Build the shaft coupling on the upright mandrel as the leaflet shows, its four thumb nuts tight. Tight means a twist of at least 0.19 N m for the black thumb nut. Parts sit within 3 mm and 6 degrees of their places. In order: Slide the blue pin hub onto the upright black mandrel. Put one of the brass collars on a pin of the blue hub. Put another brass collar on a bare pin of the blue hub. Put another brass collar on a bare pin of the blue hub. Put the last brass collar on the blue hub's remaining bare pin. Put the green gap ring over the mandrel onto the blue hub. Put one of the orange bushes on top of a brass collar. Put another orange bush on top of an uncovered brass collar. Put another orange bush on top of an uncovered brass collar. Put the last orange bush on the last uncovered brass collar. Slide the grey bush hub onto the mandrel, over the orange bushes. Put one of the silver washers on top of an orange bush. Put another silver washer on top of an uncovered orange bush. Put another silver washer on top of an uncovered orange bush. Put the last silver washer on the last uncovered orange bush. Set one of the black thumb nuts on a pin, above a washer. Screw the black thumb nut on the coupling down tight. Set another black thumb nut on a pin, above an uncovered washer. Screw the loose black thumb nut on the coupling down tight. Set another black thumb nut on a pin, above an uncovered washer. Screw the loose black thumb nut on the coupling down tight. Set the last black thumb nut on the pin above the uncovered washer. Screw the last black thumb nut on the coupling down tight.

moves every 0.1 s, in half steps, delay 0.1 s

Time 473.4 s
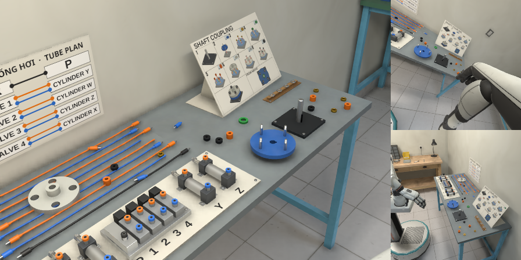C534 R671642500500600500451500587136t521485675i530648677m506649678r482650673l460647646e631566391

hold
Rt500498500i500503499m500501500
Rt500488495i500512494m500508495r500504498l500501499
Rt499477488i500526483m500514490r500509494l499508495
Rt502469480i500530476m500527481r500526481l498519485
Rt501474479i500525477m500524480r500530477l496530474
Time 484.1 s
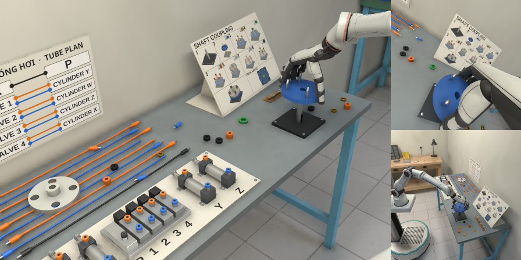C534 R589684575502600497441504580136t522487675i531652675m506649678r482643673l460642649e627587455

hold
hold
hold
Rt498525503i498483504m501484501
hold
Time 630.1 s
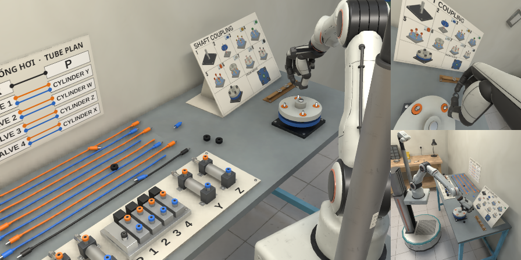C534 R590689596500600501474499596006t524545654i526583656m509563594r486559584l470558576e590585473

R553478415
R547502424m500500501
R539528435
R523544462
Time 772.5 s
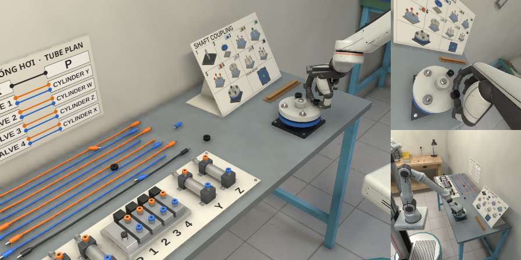C534 R604698577500600500490500600007t517545655i532583656m509563599r486559588l469557579e662566483

Rt508507497i495495497
Rt507507497
Rt503499500i498502500
Rt502496500i500505500
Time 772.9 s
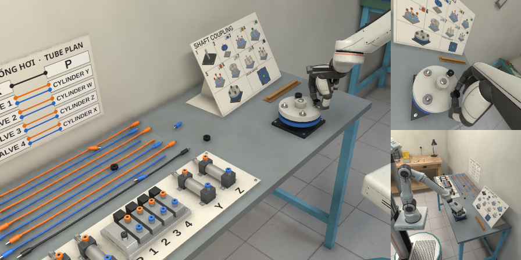C534 R604698576500600500490500600009t523544655i526585656m509563599r486559588l469557579e662566483

Rt500496500i501505500
R500500500t495498499i505503499
Rt489501500i510499500
Rt486505500i513495500
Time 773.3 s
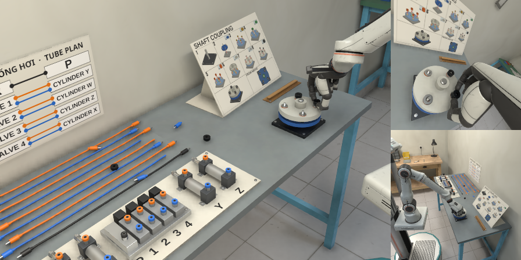C534 R604698576500600500490500600015t523540655i527590656m509563599r486559588l469557579e662566484

Rt489506500i511493500
Rt496507499i504493499
Rt503508498i498492498
Rt506509498i495492497
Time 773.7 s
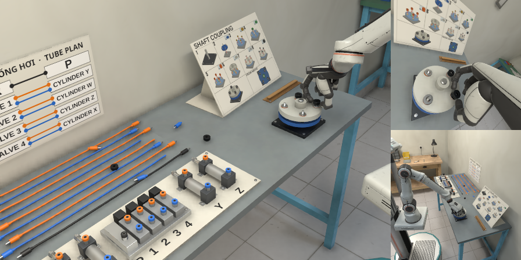C534 R604698576500600500490500600005t509547655i541582655m509563599r486559588l469557579e662566484

Rt506507499i495494498
Rt506506499
Rt507505498i495496498
Rt508504497i495496497
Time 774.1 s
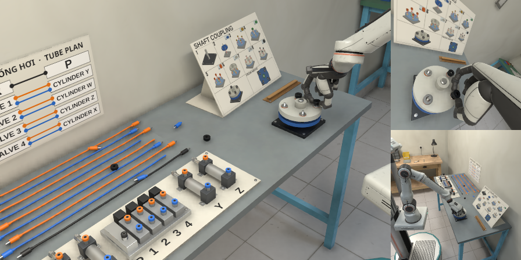C534 R604698576500600500490500600002t511549655i538581656m509563599r486559588l469557579e662566484

Rt510504497i494496497
Rt510505497i494496497
Rt510506497i494495497
Rt509507497i495495497
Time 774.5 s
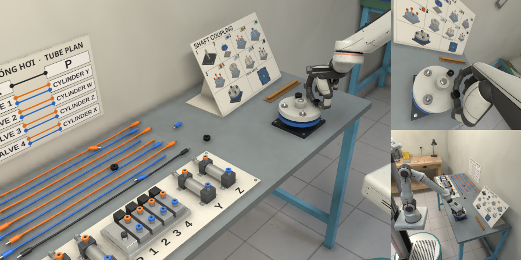C534 R604698577500600500490500600008t518545655i531584656m509563599r486559588l469557579e662566484

Rt508507497
Rt503500500i497501500
Rt502497500i499504500
Rt501496500i500505500
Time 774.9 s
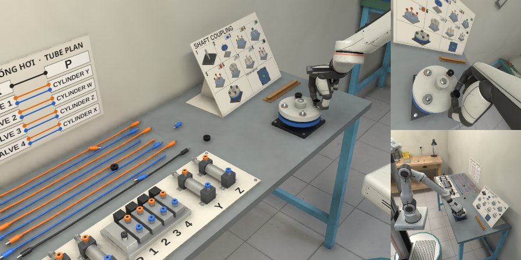C534 R604698576500600500490500600010t523543655i526586656m509563599r486559588l469557579e662566484

Rt497497499i503503499
Rt491500500i508500500
Rt486504500i512496500
Rt487506500i513494500
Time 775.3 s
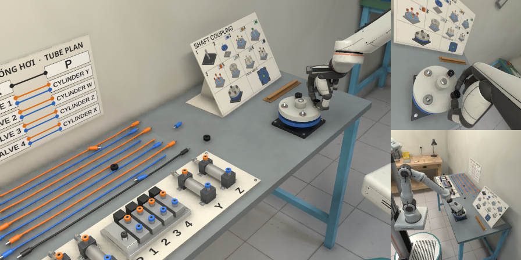C534 R604698576500600500490500600015t518540655i531589655m509563599r486559588l469557579e662566484

Rt493506500i507494500
Rt500507499i500493499
Rt505509498i495492497
Rt506509498i495492497
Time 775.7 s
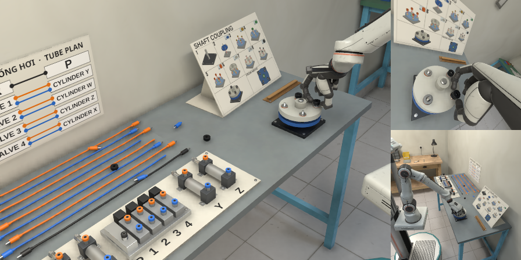C534 R604698576500600500490500600003t509548655i540581655m509563599r486559588l469557579e662566484

Rt507506499i496495498
Rt507505499i496496498
Rt508504498i495496498
Rt509504497i495496497
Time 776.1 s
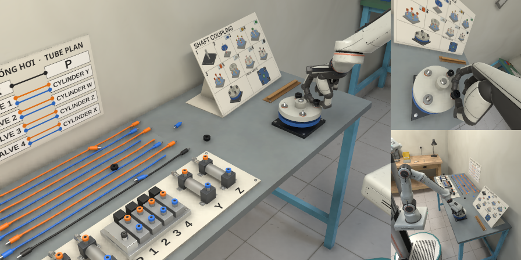C534 R604698576500600500490500600003t512548655i537581656m509563599r486559588l469557579e662566484

Rt510504497i494496497
Rt510505497i494496497
Rt510506497i494495497
Rt509507497i496495497
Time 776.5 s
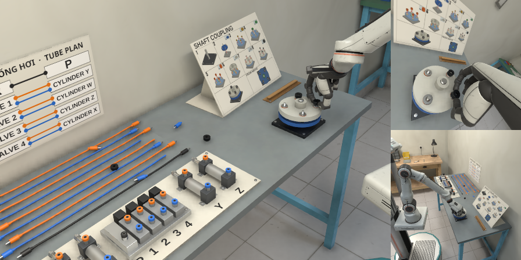C534 R604698577500600500490500600008t519544655i530584656m509563599r486559588l469557579e662566484

hold
Rt503498500i499503500
Rt501496500i499505500
Rt500496500i501505500
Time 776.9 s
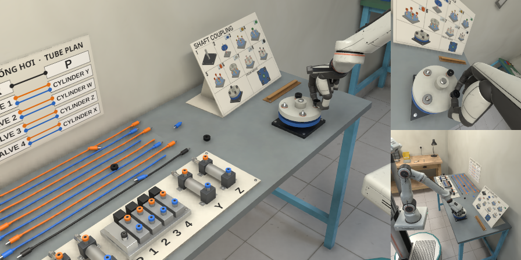C534 R604698576500600500490500600011t523542655i526586656m509563599r486559588l469557579e662566484

Rt494499500i506502500
Rt488502500i511498500
R503500499t486505500i513494500
Rt490506499i509494499
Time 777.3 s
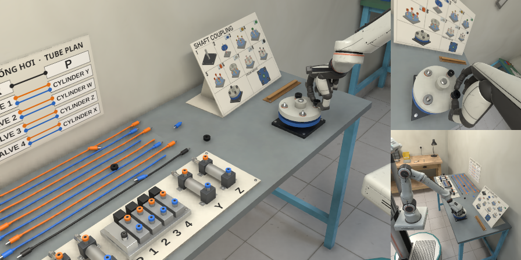C534 R604698576500600500490500600015t518540655i532589656m509563599r486559588l469557579e662566484

Rt497507499i502493499
Rt504509498i497492498
Rt506510498i495491497
Rt507506499i496494498
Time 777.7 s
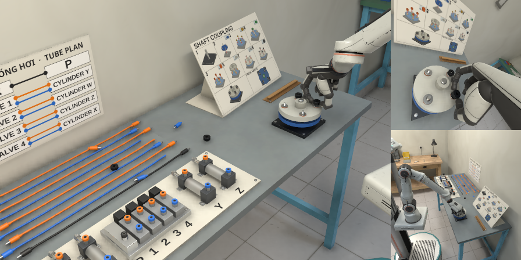C534 R604698576500600500490500600003t510548654i539581655m509563599r486559588l469557579e662566484

Ri495495498
Rt507504498i495496497
Rt508504498i494496497
Rt509504498i494496497
